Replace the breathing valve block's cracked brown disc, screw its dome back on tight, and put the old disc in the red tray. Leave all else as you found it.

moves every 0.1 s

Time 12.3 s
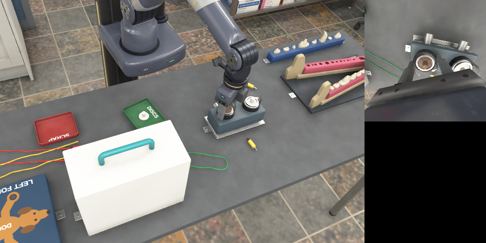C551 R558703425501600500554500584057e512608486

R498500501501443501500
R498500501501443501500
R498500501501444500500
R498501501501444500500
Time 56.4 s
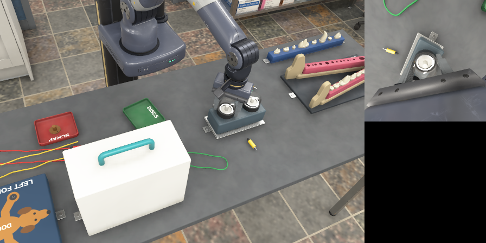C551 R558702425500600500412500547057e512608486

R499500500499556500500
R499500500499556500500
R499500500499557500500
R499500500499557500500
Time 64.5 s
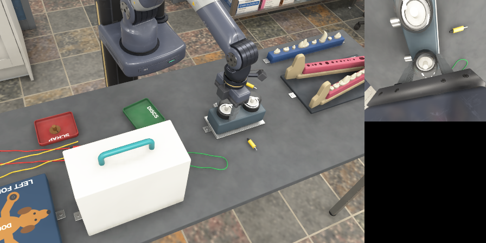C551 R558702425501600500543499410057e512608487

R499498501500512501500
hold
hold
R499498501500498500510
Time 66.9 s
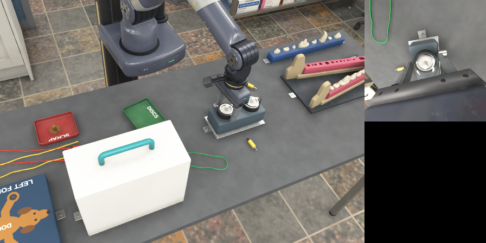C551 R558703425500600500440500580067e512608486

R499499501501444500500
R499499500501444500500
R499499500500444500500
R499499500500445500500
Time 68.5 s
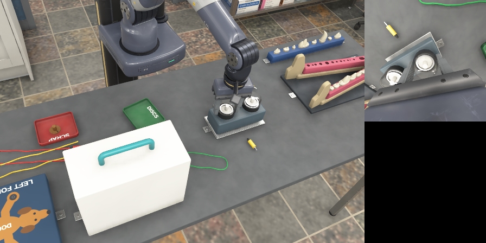C551 R558702425500600500400500490057e512608486

R499500501499555500500
R499500500499557500500
R499499500499556500500
R499499500499556500500
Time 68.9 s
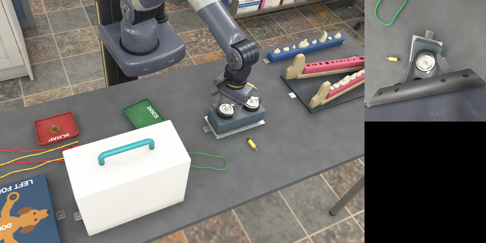C551 R558703425500600500426500567057e512608486

R499499500499556500500
R499499501499557500500
R499499501499556500500
R498499501499556500500
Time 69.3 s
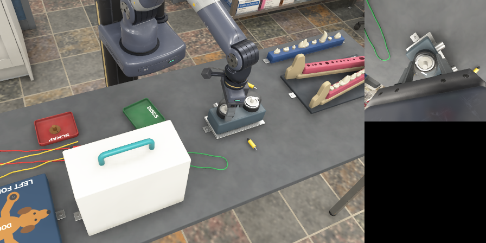C551 R558703425500600501500499600057e512608486

R498499501498556500500
R498499501498555501500
R498499501498556501500
R498499501498556501500
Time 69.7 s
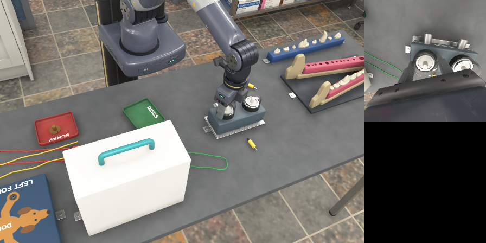C551 R558703425501600501574499568057e512608486

R499499501498557501500
R499499501499556501500
R498499501499557501500
R498499501499556501500
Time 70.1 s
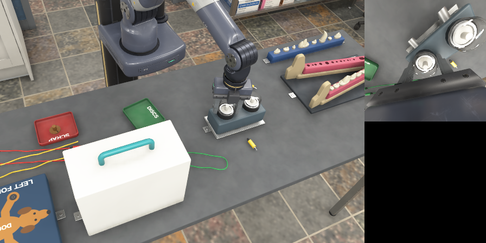C551 R558703425501600500599499490057e512608486

R498499501499556501500
R499499501500556501500
R499498501500556501500
R499498501500552501500
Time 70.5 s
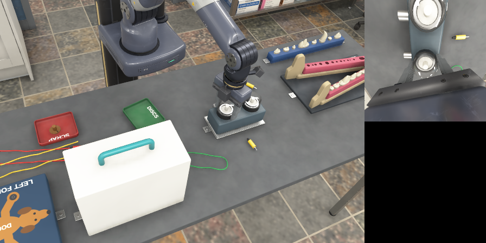C551 R558703425501600500559499419057e512608486

R499498501500533501500
R499498501500512501500
hold
hold
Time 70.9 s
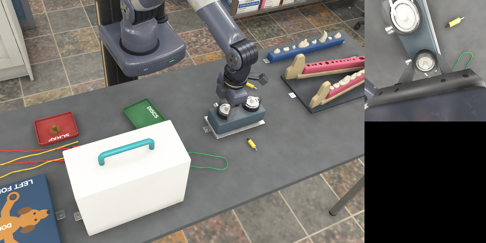C551 R558703425501600499533499406057e512608486

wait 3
R499497501
hold
hold
R499497501501499501510
R499498501501496501500
R499499501500490500500
R498501501500481500500
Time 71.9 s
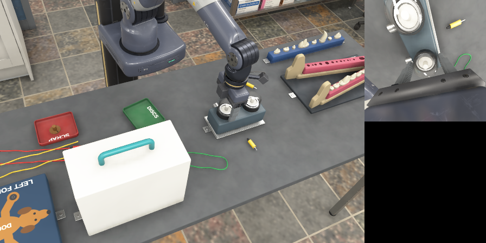C551 R558702425500600500540499408067e512608486

R498500501501465500500
R499500501501452501500
R499500500500446500500
R499499500500444500500
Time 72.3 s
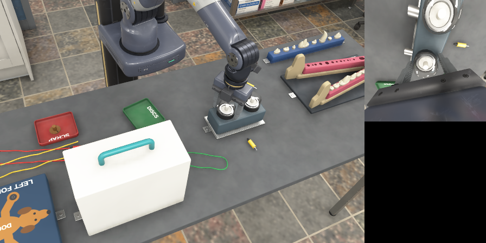C551 R558703425500600500587500450067e512608486

R499499501501443500500
R499499501501444500500
R499500500501444500500
R499499500500443500500
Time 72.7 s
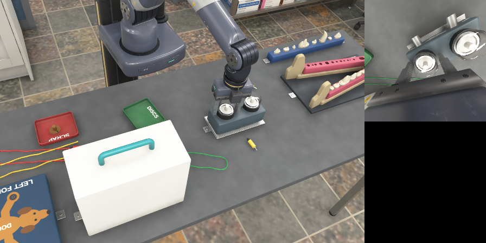C551 R558703425500600500595500531067e512608486

R499499501500443500500
R499499501501444500500
R499499500501444500500
R499500500500443500500
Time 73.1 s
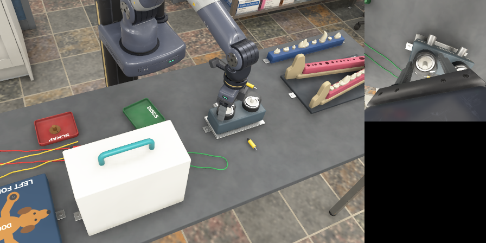C551 R558703425500600500541500591067e512608486

R499499501500443500500
R499499501501445500500
R499499500501444500500
R499500500500444500500
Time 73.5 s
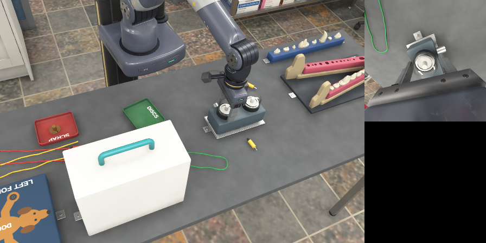C551 R558703425500600500459500591067e512608486

R499499501500443500500
R499499501501444500500
R499499500501444500500
R499500500500444500500
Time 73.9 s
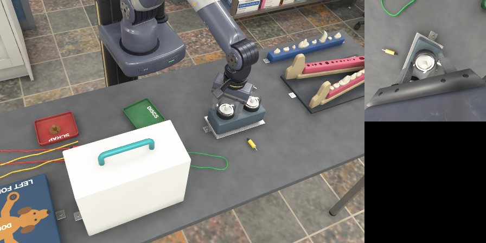C551 R558703425500600500405500530067e512608486

R499499500500444500500
R499499501501447500500
R499499501501468500500
R499499500500488499500
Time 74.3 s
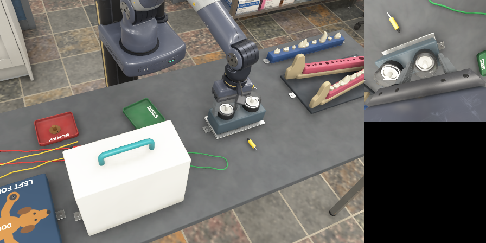C551 R558703425500600500407500462067e512608486

R500499500
R499500501500500500500
R499500501500500500460
R499499500500502500460
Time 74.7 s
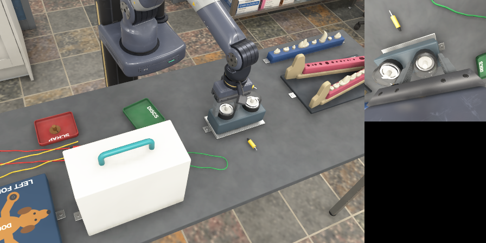C551 R558703425500600500408500460062e512608486

R499499500500504500460
R499499500500510500490
R499499500499519500490
R499499500499533500490
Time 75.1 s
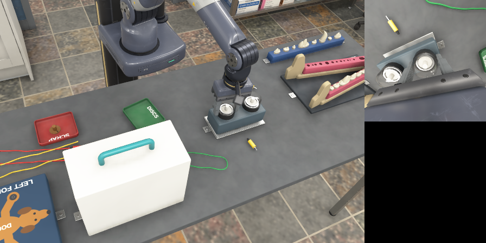C551 R558703425500600500403500475057e512608486

R499499500500544500500
R499499500499550500500
R499499500499551500500
R499499500499551500500
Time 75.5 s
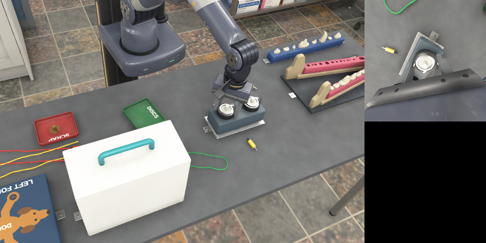C551 R558703425500600500410500544057e512608486

R498498500500552500500
R498498500500551500500
R498498500499551500500
R498498501499551500500
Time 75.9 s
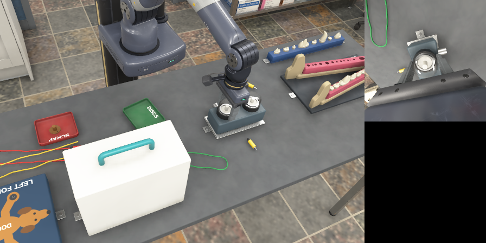C551 R558703425500600500466500594057e512608486

R498498501499551500500
R498498501499551500500
R498498501499552500500
R498498501499552501500
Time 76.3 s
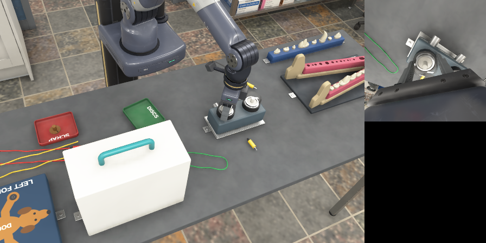C551 R558703425501600500540500592057e512608486

R498498501499552501500
R498498502499552500500
R498498502499552500500
R498498502499552501500
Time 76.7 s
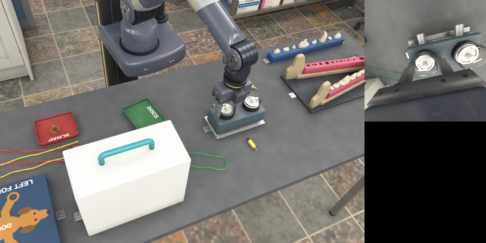C551 R558703425501600500593499538057e512608486

R498498502500552501500
R498498502500551500500
R499498502500551500500
R499498502500551500500
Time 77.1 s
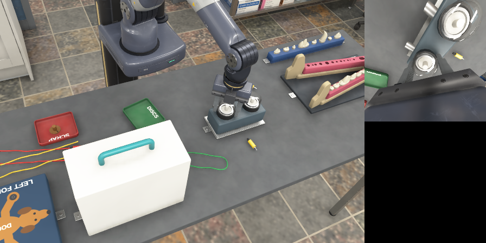C551 R558703425500600500593500463057e512608486

R499498502500550500500
R499498502500544500500
R499498502499537500500
R499498501500530500500
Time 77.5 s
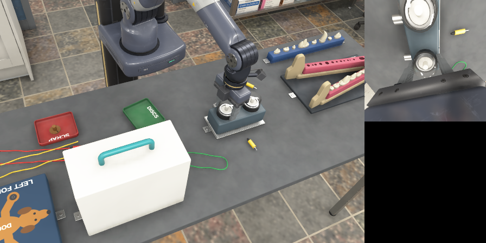C551 R558703425500600500551500414058e512608486

R499498501500522500500
R499498501500513500500
hold
hold
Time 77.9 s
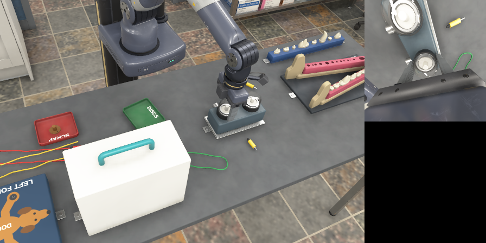C551 R558703425500600500534500406058e512608486

R498498501500502500522
hold
hold
hold
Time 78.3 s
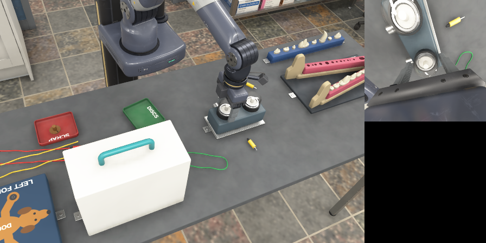C551 R557702425500600500532500405077e512608486

hold
hold
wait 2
R500498501
R499494501
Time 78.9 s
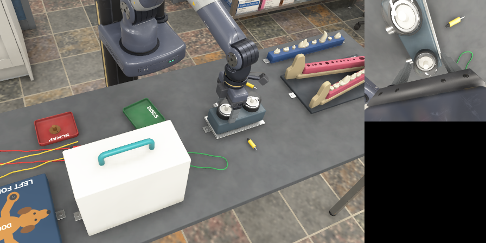C551 R558702425500600500532500405080e512608487

R499488500
R499476500
R499466501
R496459504496500497500
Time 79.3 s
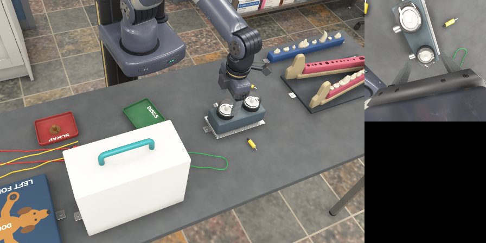C551 R558691425501600499532499405080e510606489

R492459509493500494500
R488466514490500492500
R486477517488500491500
R484483520487500489500
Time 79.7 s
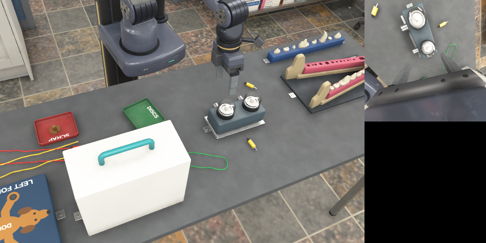C551 R553678432513598483531480407080e499596504

R483486521487500489500
R482488522488500491500
R482490522491500493500
R486492517494500495500
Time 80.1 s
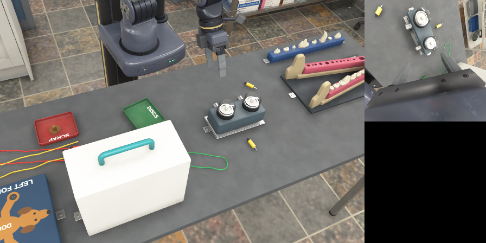C551 R546673441524591467527461412080e486591522

R490495511
R495498505
R498499502
hold
hold
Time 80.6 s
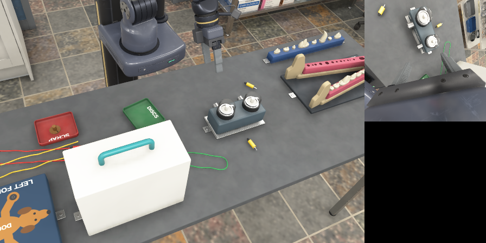C551 R544672443525591466527460412080e483590527

hold
hold
R500501499
hold
hold
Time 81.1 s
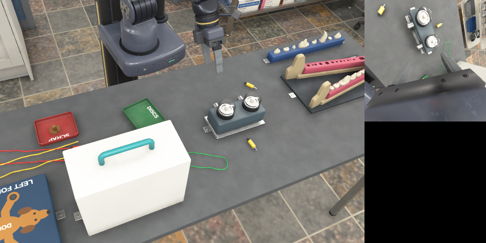C551 R544673443525591466527460412080e483590527

R499500500
hold
hold
hold
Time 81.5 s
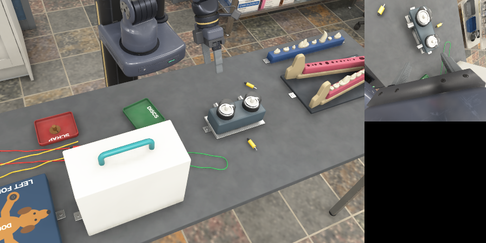C551 R544673443525591466527460412080e483590526

hold
hold
hold
hold
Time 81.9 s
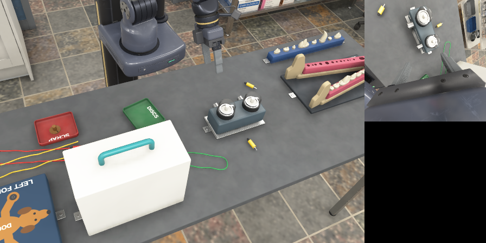C551 R544673443525591466527460412080e483590527

done
